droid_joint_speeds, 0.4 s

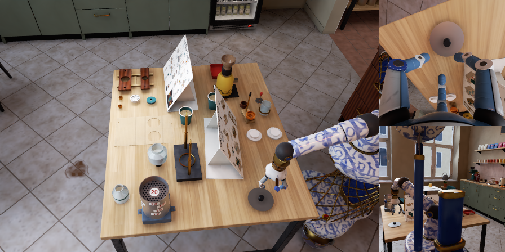R joints -36 53 -36 67 30 69 49, 616 170 906, -1 -1 -100, 67 -74 0, 56, tips 0 -36 147, 31 18 146, -31 18 146. Torso joints 510. Base. Camera 1111 789 2106, -11 -64 -76, -99 15 2

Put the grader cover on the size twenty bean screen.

[0.00, 0.21, -0.05, -0.12, 0.14, -0.05, 0.16, 0.61, 0.000, 0.000, 0.000, 0.000, 0.000, 0.000, 0.000, 0.000, 0.000, 0.000, 0.000, 0.000, 0.000]
